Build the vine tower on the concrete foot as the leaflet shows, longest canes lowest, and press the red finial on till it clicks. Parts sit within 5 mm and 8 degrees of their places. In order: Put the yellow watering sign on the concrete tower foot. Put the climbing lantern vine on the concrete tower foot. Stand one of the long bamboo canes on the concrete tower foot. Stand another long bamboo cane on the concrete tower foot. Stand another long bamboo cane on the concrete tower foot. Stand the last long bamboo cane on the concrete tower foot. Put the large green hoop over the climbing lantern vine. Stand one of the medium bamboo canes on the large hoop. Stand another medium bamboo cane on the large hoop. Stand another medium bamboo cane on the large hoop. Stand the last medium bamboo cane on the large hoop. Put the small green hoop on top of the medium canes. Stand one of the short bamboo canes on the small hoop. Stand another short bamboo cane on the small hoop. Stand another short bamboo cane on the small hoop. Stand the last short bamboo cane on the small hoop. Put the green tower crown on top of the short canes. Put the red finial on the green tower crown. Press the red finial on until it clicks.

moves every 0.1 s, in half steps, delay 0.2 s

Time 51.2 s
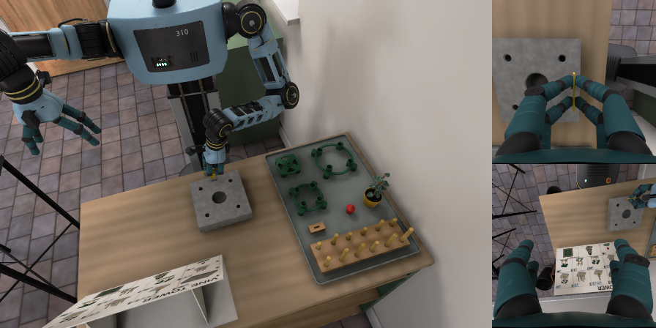C554 R391626362500600500599500517112t519434631i519566631m481566631r481434631e335597407 L458714398477597493471500596000t519507631i519493631m481492631r481507631e521684455

L502500501
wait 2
L506504500
L510510499
L510518499
R501498504 L506526500
L502530501
L502530501
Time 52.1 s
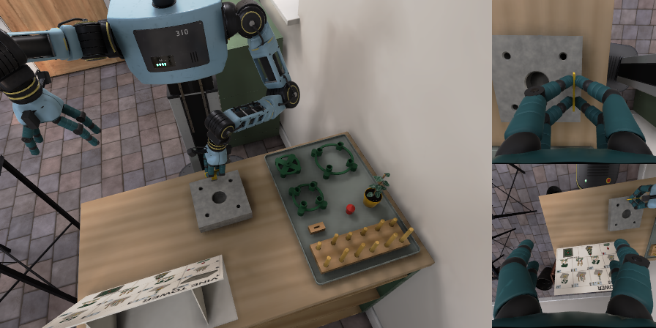C554 R391626362500600500599500517112t519434631i519566631m481566631r481434631e335597407 L459715398477597493471500596000t519507631i519493631m481492631r481507631e522684456

L502522501
hold
hold
hold
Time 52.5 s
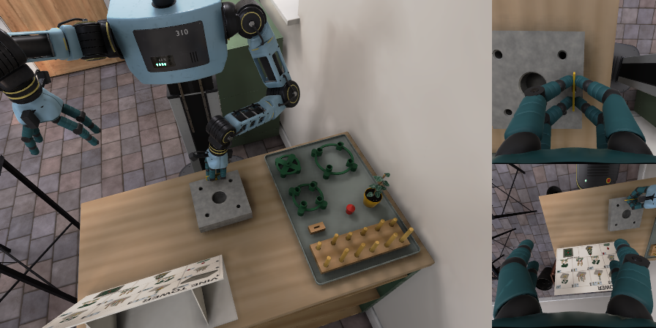C554 R390626362500600500599500517112t519434631i519566631m481566631r481434631e335597407 L459720398477597493471500596000t519507631i519493631m481492631r481507631e522684457

Lt500496498i500506497m500506497r500494497
Lt499500500i500501500m500501500r500501500
Lt500502500i500498500m500498500r500502500
Lt500504500i500496500m500496500r500504500
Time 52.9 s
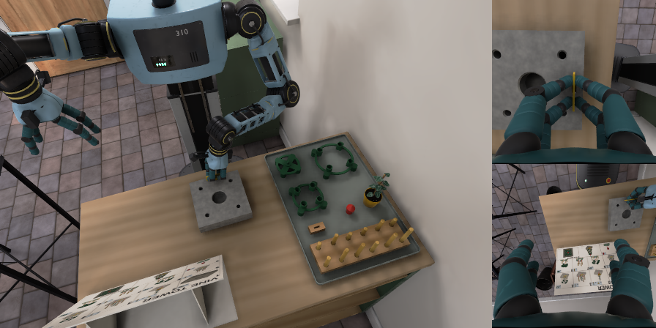C554 R390626362500600500599500517112t519434631i519566631m481566631r481434631e335597407 L459720397477597493471500596000t519507630i519492631m481492631r481507631e522684457

Lt500509500i500491500m500491500r500508500
Lt500509500i500491500r500509500
Lt500506500i500494500r500506500
Lt500502500i500498500
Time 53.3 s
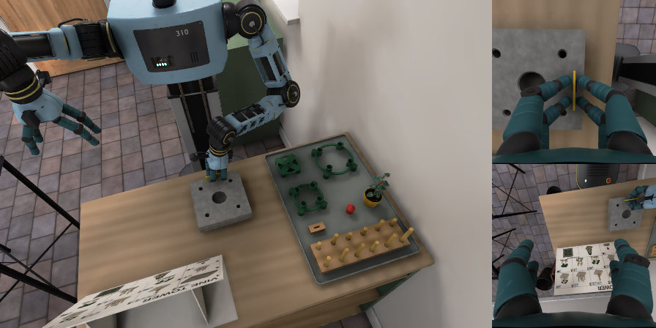C554 R391626362500600500599500517112t519434631i519566631m481566631r481434631e335597407 L460721397477597493471500596011t518514631i519487631m481487631r481513631e522684457

L501486502
L501466502
L507440502499496502500t500512500i500487500m500488500r500513500
L516422504497490505500t500524500i500475500m500476500r500525500
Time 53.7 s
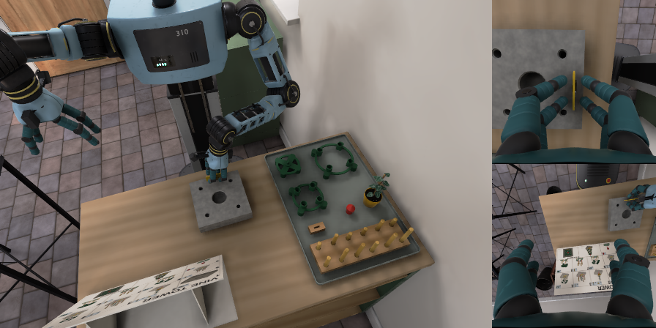C554 R391626362500600500599500517112t519434631i519566631m481566631r481434631e335597407 L460720397477597493471500596018t518517631i519483631m481483631r481517631e522684457

L537420506496482509500t500528500i500472500m500472500r500528500
L562430507495472512500t500519500
L586446511494464516500
L603462511492458517500
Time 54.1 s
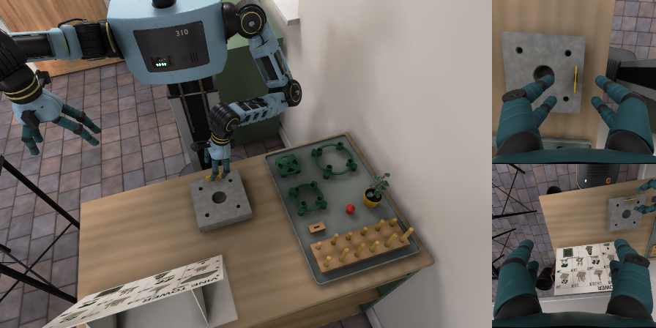C554 R390626362500600500599500517112t519434631i519566631m481566631r481434631e335597407 L463707398474596490464500593065t518542631i519460632m481461632r481540632e523683457

L610474513490456517500
L611484512490456515500
L611490512489458513500
L611496512487458512500
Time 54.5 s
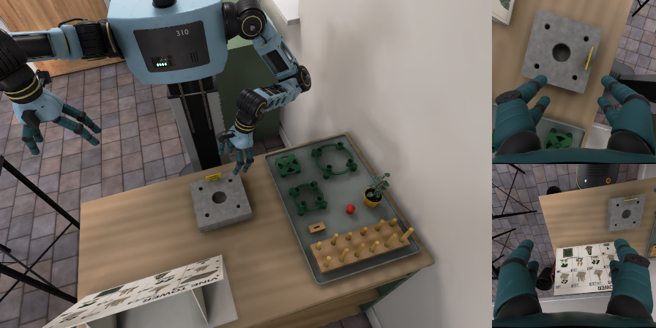C554 R391626362500600500599500517112t519434631i519566631m481566631r481434631e335597407 L480700399468592478443500582077t518547631i519454631m481453631r481546631e533680469

L611500512486456510500
L612502514484456511500
L612504514484456509500
L612504514484456509500
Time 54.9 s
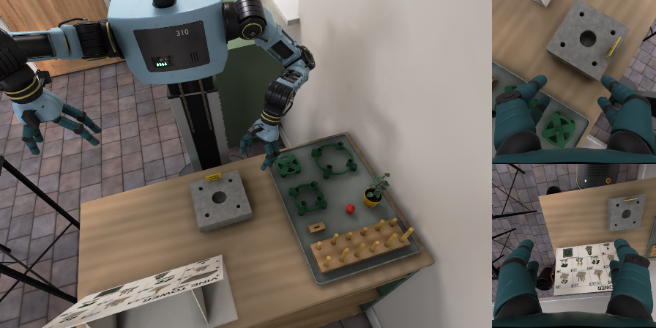C554 R391626362500600500599500517112t519434631i519566631m481566631r481434631e335597407 L499699400467587463424499565077t518547631i519454631m481453631r481547631e537675489

L612504514483456507500
L611504512483456507500
L611506512483456505500
L611506512480456503500
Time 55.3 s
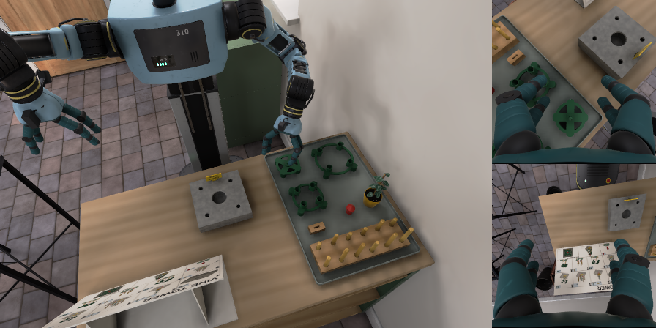C554 R391626362500600500599500517112t519434631i519566631m481566631r481434631e335597407 L518699402473581447410499544077t518547631i519454631m481453631r481547631e531673504

L611506512480454503500
L610506508480454502500
L610508506482454501500
L611510502481456499500
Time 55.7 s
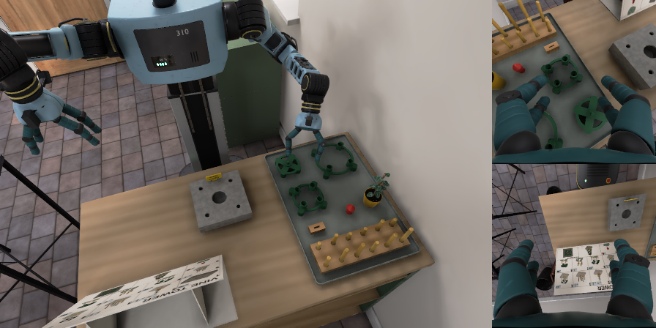C554 R391626362500600500599500517112t519434631i519566631m481566631r481434631e335597407 L538700403486573433402499520077t518547631i519454631m481453631r481547631e523674511

L610514500481456497500
L609516494481456497500
L607520489480454495500
L605522481480454495500
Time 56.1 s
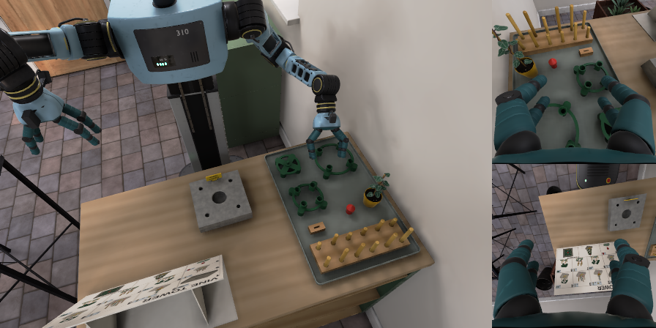C554 R391626362500600500599500517112t519434631i519566631m481566631r481434631e335597407 L557702403504565424400500494077t518547631i519454631m481453631r481547631e517677510

L600528472479454493500
L593534461481456493500
L578538453485462492500
L557536451490474494500
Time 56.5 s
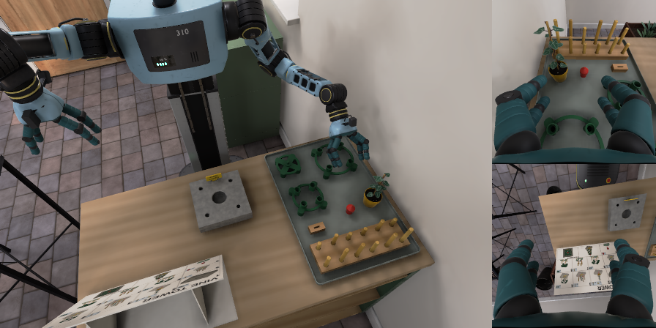C554 R391626362500600500599500517112t519434631i519566631m481566631r481434631e335597407 L575705398525556421405499469077t518547631i519453631m481453631r481547631e514682503

L535528461495484495500
L515516479
hold
hold
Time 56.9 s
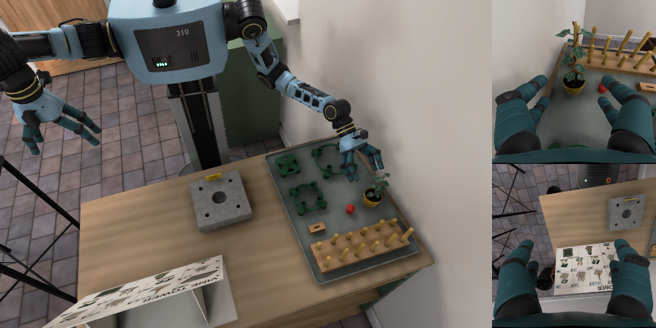C554 R391626362500600500599500517112t519434631i519566631m481566631r481434631e335597407 L585711390538550423411500455077t518547631i519453631m481453631r481547631e513687491

hold
hold
L505508488
L509516474
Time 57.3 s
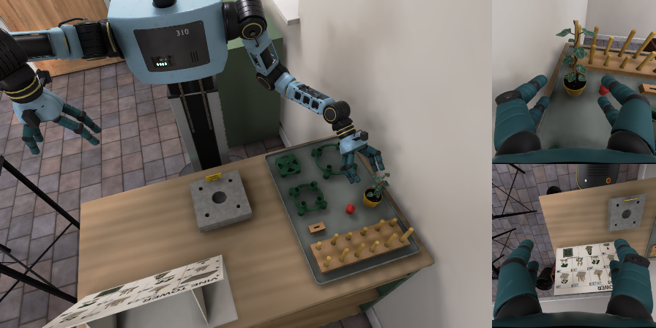C554 R391626362500600500599500517112t519434631i519566631m481566631r481434631e335597407 L586711390539550423411500455077t518547631i519453631m481453631r481547631e513688489

L514522463
L517526458
L521526457
L522526459
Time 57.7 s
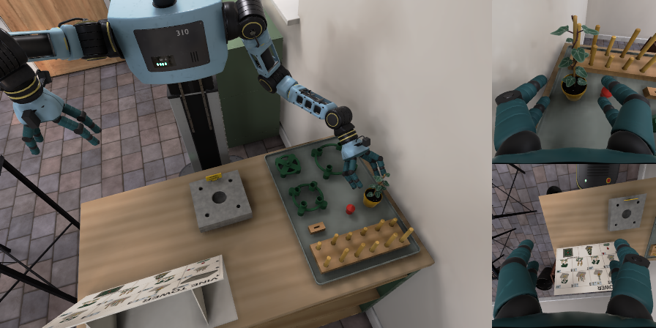C554 R391626362500600500599500517112t519434631i519566631m481566631r481434631e335597407 L587714385539550423411500455077t518547631i519453631m481453631r481547631e514688486

L521524463
L516520468
L509512481
hold
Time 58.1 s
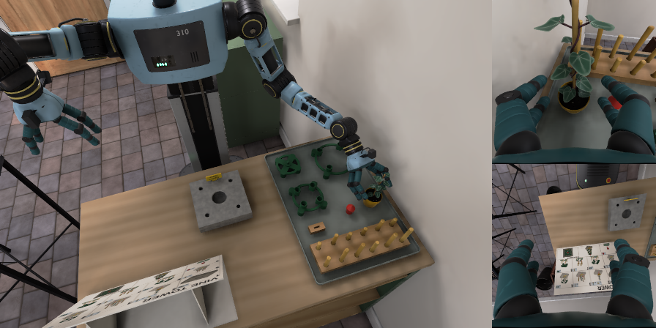C554 R391626362500600500599500517112t519434631i519566631m481566631r481434631e335597407 L591719378539550423411500455077t518547631i519453631m481453631r481547631e518687478

L500500500
Lt500494500i500506500m500505500r500494500
Lt500488500i500512500m500511500r500488500
Lt500488500i500512500m500511500r500488500
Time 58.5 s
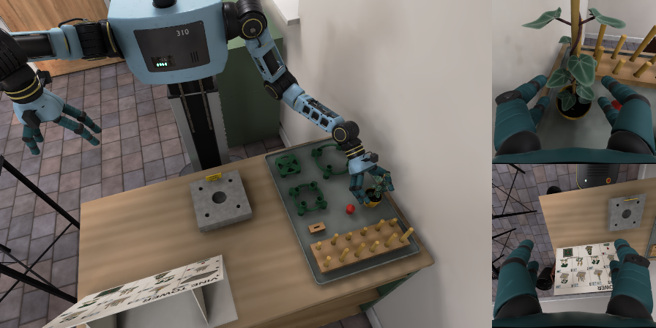C554 R391626362500600500599500517112t519434631i519566631m481566631r481434631e335597407 L592720376539550423411500454077t518547631i519454631m481453631r481547631e519687476

Lt500489500i500512500m500511500r500488500
Lt500495500i500505500m500505500r500495500
Lt500496500i500504500m500505500r500495500
Li500503499m500504499
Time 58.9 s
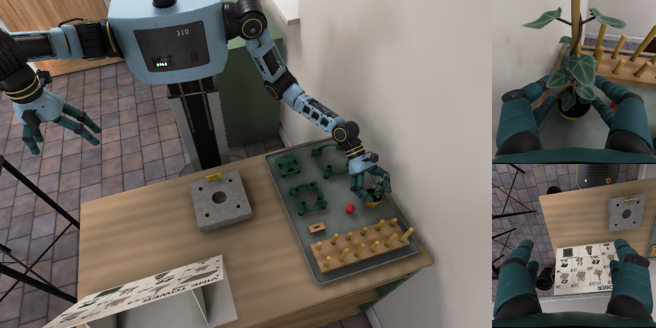C554 R391626362500600500599500517112t519434631i519566631m481566631r481434631e335597407 L592720376539550423411500454051t518533631i519466631m481464632r481534631e520687475

Lt500494499i500509498m500511498r500490498
Lt500490497i500516496m500518496r500483496
Lt500491498i500515497m500519496r500481496
Lt500504501i500495501m500504500r500497500
Li500489503m500504500
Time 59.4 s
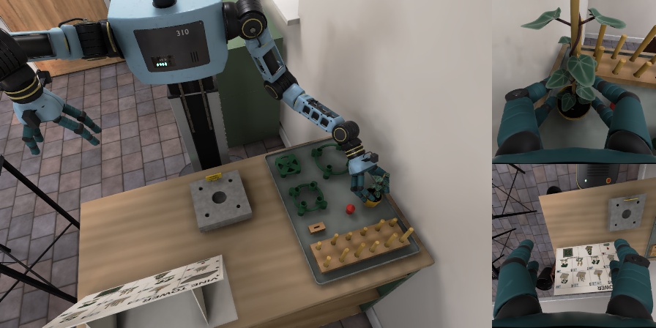C554 R391626362500600500599500517112t519434631i519566631m481566631r481434631e335597407 L592720376539550423411500454036t518526630i519475630m481466631r481533631e519687475

Lm500505500r500496500
Lm500506500
Lm500507500r500494500
Lm500508500
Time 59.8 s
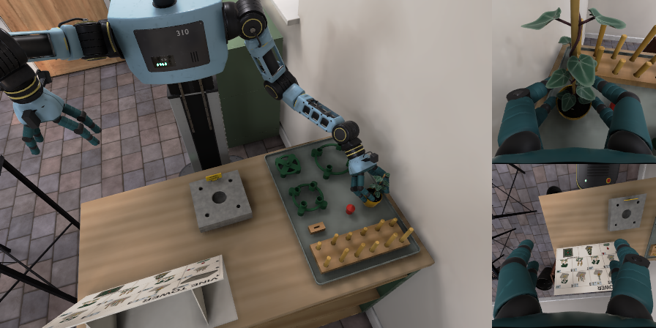C554 R391626362500600500599500517112t519434631i519566631m481566631r481434631e335597407 L592720376539550423411500454042t518529631i519472631m481466631r481534631e519687475

L498498501m500508499r500493499
Lm500509499r500492499
L496500501
Lm500509499r500491499
Lm500510498
Lm500511498r500490499
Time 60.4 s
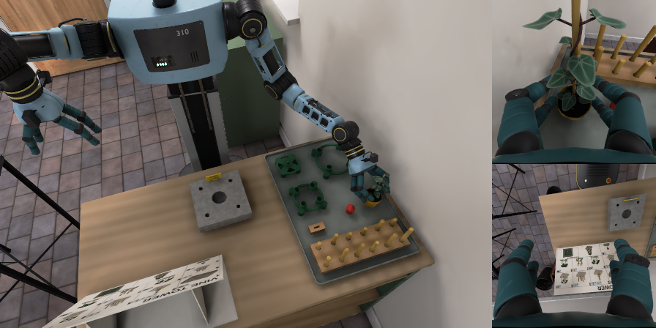C554 R391626362500600500599500517112t519434631i519566631m481566631r481434631e335597407 L592720376539550423411500454044t518530631i519470631m481466632r481534632e519687475

Lr500489498
L501498502m500511498e518492512
Lm500512498r500488498e544480529
Lr500488498e564466542
Lm500513497r500487498e573458544
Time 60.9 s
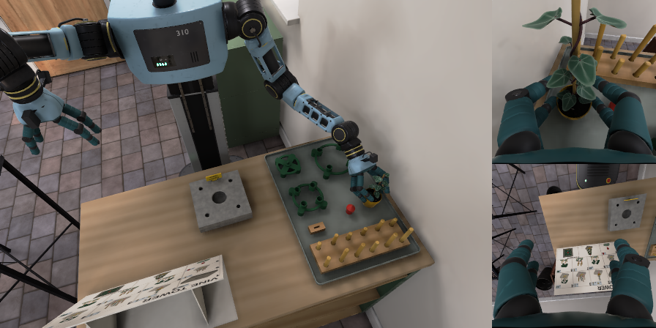C554 R391626362500600500599500517112t519434631i519566631m481566631r481434631e335597407 L592720376539550423411500454044t518530631i519470631m481467632r481534631e520687476

Le573452538
L496484501m500514497r500486497e558460529
L492462502r500485497
L469440500m500514497
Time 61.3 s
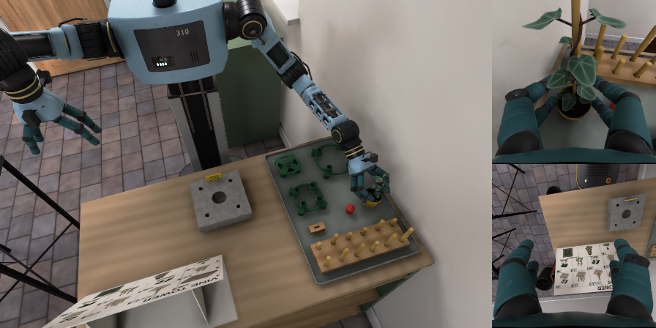C554 R391626362500600500599500517112t519434631i519566631m481566631r481434631e335597407 L592720376540550423411500454045t518530631i519469631m481467631r481534631e531681483

L440428502m500515497r500485497
L409434503r500484497
L389446504m500516497e438530522
L376462504r500483497
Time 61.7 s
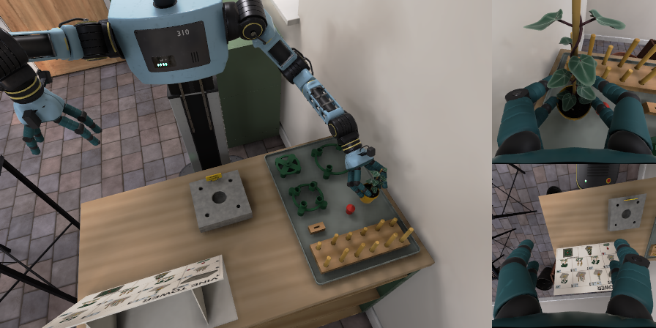C554 R391626362500600500599500517112t519434631i519566631m481566631r481434631e335597407 L586711376539550423411500454045t518530631i519469631m481467631r481533631e533679487

L370476503m500517497
L368486502r500482496
L368492502e407528510
L366496503m500518497r500482496e407520508
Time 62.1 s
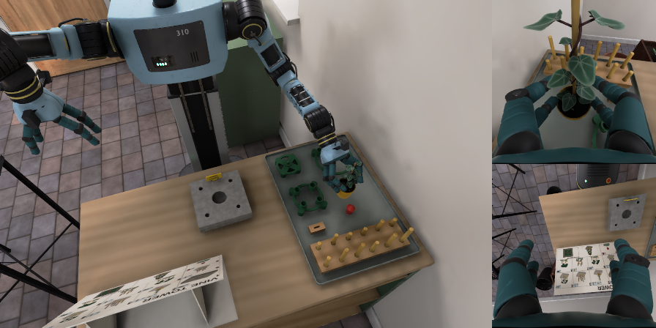C554 R391626362500600500599500517112t519434631i519566631m481566631r481434631e335597407 L565705377540550423411500454045t518530631i519469631m481467631r481533631e520684491

L366498503m500518496r500481496
L366500504m500519496
L366500504
L368500504m500520496r500480496e403494511
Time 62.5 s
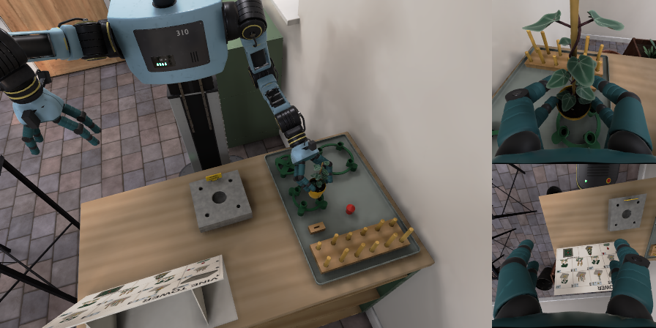C554 R391626362500600500599500517112t519434631i519566631m481566631r481434631e335597407 L542704377540550423411500454045t518530631i519469631m481467631r481533631e504688493

L368500502e416490511
L368500504r500480495e425484513
L368500504m500521495e446486513
L370500503r500479495e476492509
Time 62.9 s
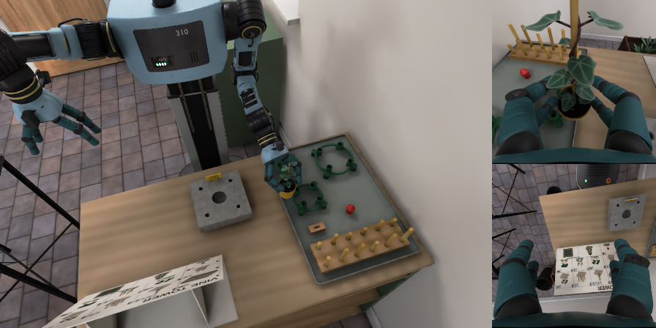C554 R391626362500600500599500517112t519434631i519566631m481566631r481434631e335597407 L519705378540550423411500454045t518530631i519469631m481467631r481532631e486688495

L370502503m500522495e497498503
L370502503e504504493
L368500504m500523495r500478495e511510480
L371504505e508512471
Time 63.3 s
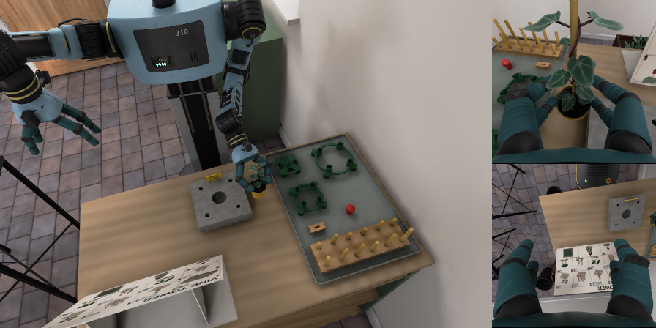C554 R390626362500600500599500517112t519434631i519566631m481566631r481434631e335597407 L495705378540550423411500454045t518530631i519469631m481467631r481532631e479686496

L373508505m500523494e500510465
L391516504m500524494r500477494e502510462
L420524504e503508466
L453524503
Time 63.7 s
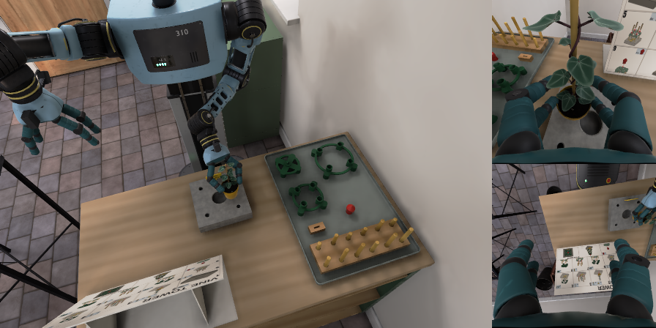C554 R391626362500600500599500517112t519434631i519566631m481566631r481434631e335597407 L473705379540550423411500454045t518530631i519469631m481467631r481532631e479687492

Lm500525494r500476494
hold
Lm500526493
hold
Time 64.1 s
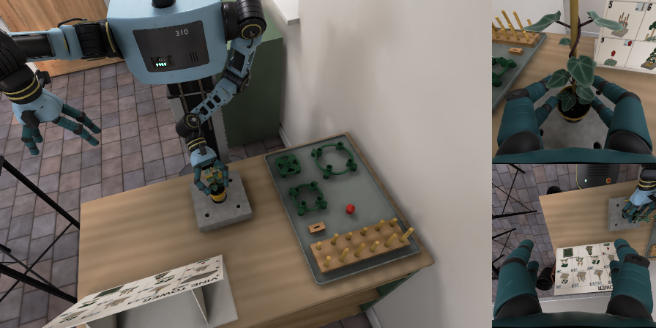C554 R391626362500600500599500517112t519434631i519566631m481566631r481434631e335597407 L464709379540550423411500454045t518530631i519469631m481467631r481532631e479688488

Lr500475494
Lr500475493
Lm500527493
L505500503m500527492r500474493
hold
Lm500528492
Lr500473493
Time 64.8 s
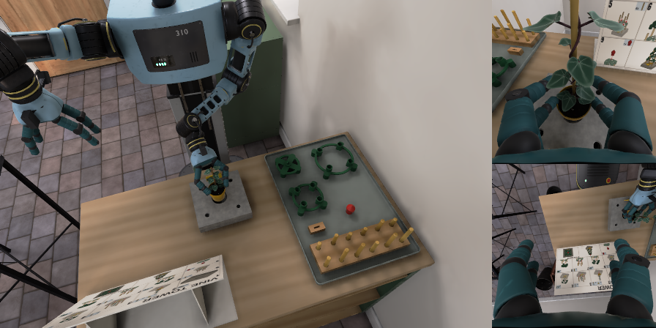C554 R391626362500600500599500517112t519434631i519566631m481566631r481434631e335597407 L464709379539550423411500454045t518530631i519469631m481468631r481532631e479688488

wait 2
L501504504m500529491r500472492
L502510506
L502520506
L502526506m500530491
L501528504r500471492
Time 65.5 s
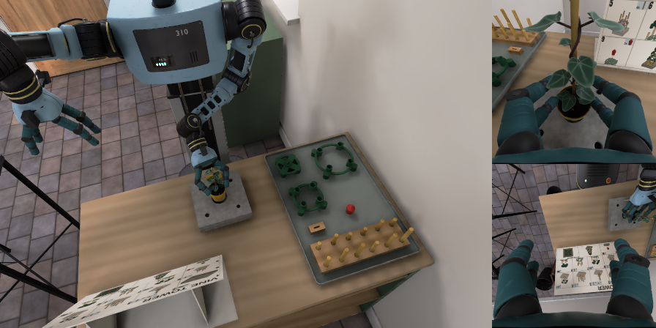C554 R391626362500600500599500517112t519434631i519566631m481566631r481434631e335597407 L465710379540550423411500454045t518530631i519469631m481468631r481532631e480688488

L501526504
L502516501m500530490r500471491
L502508501m500531490r500470491
hold
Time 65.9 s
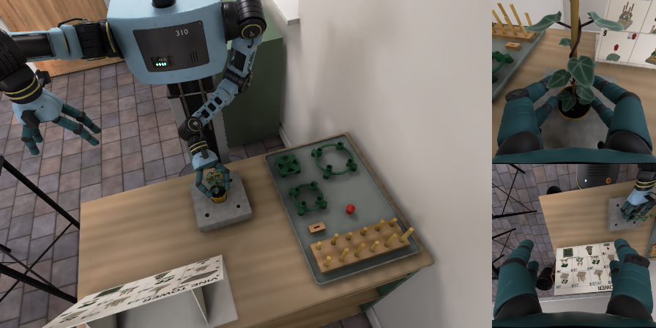C554 R391626362500600500599500517112t519434631i519566631m481566631r481434631e335597407 L465714379540550423411500454045t518530631i519469631m481468631r481532631e480689489

hold
Lt500507500i500494500m500526492r500475493
Lt500518500i500482500m500514497r500487498
Li500483500m500511498r500490499
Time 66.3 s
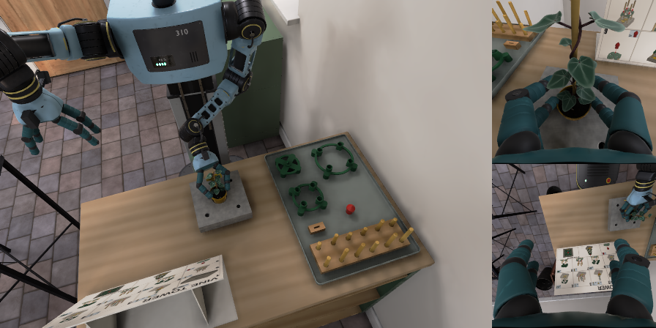C554 R390626362500600500599500517112t519434631i519566631m481566631r481434631e335597407 L465716379540550423411500454045t518530631i519469631m481468631r481532631e481689489

Lm500508499r500493500
Lm500505499r500495499
Lm500502500r500497500
Lm500499500r500500499
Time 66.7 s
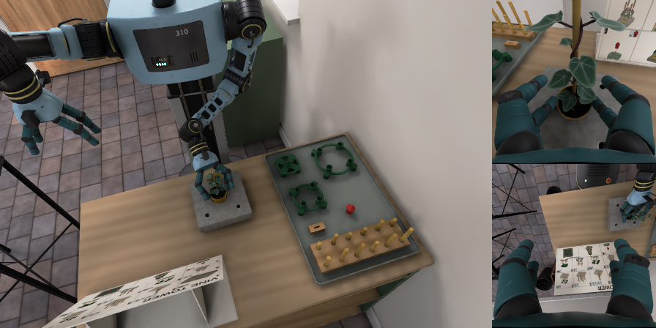C554 R391626362500600500599500517112t519434631i519566631m481566631r481434631e335597407 L465716379539550423411500454078t518547631i519453631m481467631r481534632e481689489

Lm500497501r500503500
Lm500495501r500505500
Lm500493500r500507500
Lm500490500r500510500
Lm500490499r500509500
Lr500507500
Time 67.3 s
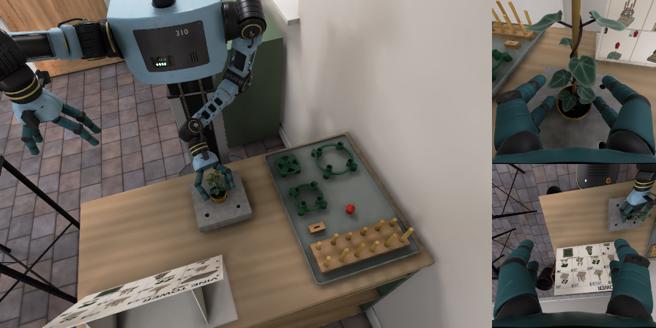C554 R391626362500600500599500517112t519434631i519566631m481566631r481434631e335597407 L465716379539550423411500454080t518548631i519452631m481461632r481540632e481689489

hold
L501496502
L501476502
L501452502m500499500
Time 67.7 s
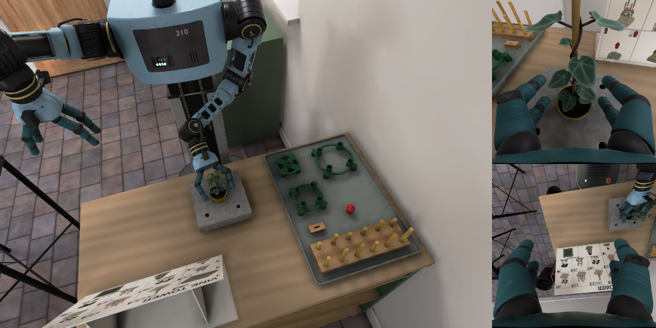C554 R391626362500600500599500517112t519434631i519566631m481566631r481434631e335597407 L465716379539550423411500454080t518548631i519452631m481453631r481547632e481689489

L501432504
L503420503e497502490
L502416501e505506480
L502414499e508508471
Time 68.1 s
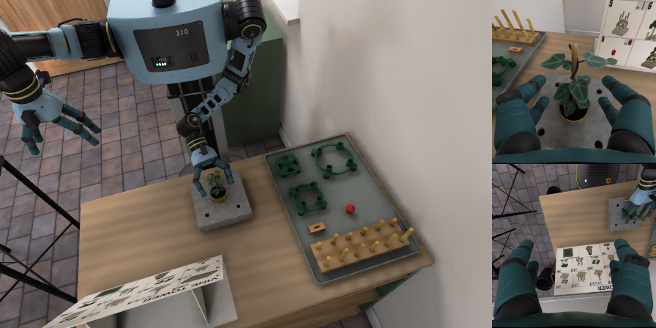C554 R391626362500600500599500517112t519434631i519566631m481566631r481434631e335597407 L465707379539550423411500455080t518548631i519452631m481452631r481548632e479688489

L503418497e504508463
L507422490500502500500e506508455
L520436459502504501500e515510427
L536450428504506501500t500494500i500505500m500506500r500496500e523508404
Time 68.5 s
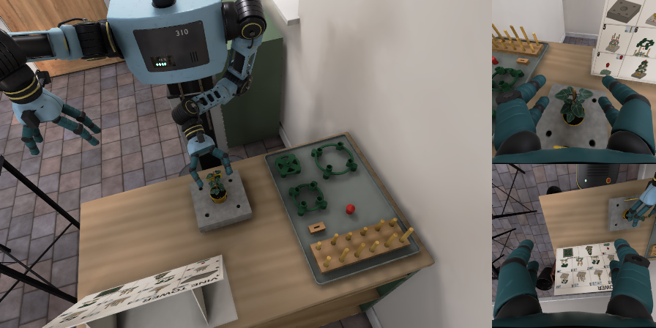C554 R391626362500600500599500517112t519434631i519566631m481566631r481434631e335597407 L465693379539550423411500455080t518548631i519452631m481452631r481548632e480689485

L550470399505508503500t500488500i500511500m500512500r500490500e523504396
L563484385507510504500t500488500i500511500m500512500r500489500e520496401
L573496384507512504500t500488500i500511500m500512500r500490500e521492411
R501498504 L581502388507514504500t500488500i500511500m500512500r500489500e528488415
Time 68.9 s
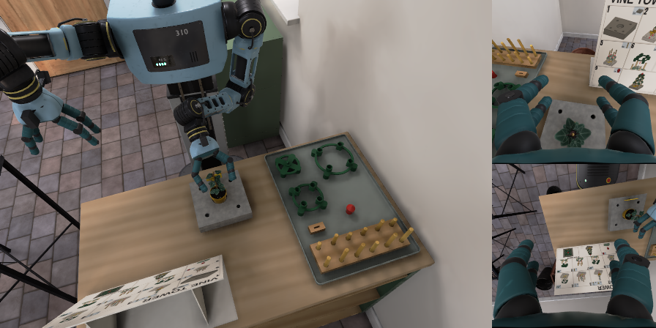C554 R391626362500600500599500517112t519434631i519566631m481566631r481434631e335597407 L471685366536553423409501458066t518540631i519458631m481459631r481542632e483691471

L589506394505514505500t500488500i500512500m500512500r500489500e538486421
L597508400505512505500t500488500i500512500m500512500r500488500e547482424
L607508408507512504500t500494500i500512500m500507500r500487500
L613510416507512504500t500495500i500506500m500506500r500494500
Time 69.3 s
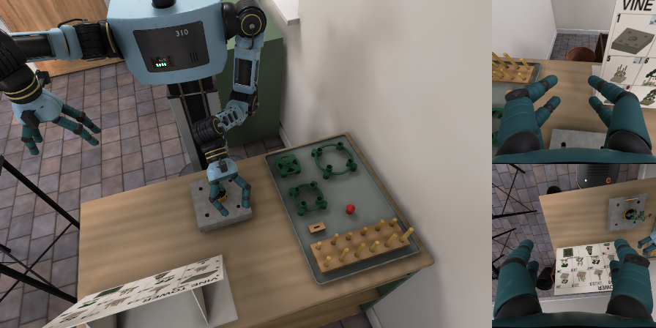C554 R390626362500600500599500517112t519434631i519566631m481566631r481434631e335597407 L484686346529557423406501465039t518526631i519471632m481472631r481530632e487689455

L623508428507512504500i500505500m500504500r500494500
L628508439507512504500t500495499i500505498m500506498r500495498
L633508450507512502500t500499499i500502499m500501499r500498499e576468460
L639510461507512502500t500501500i500501500m500501500r500499500
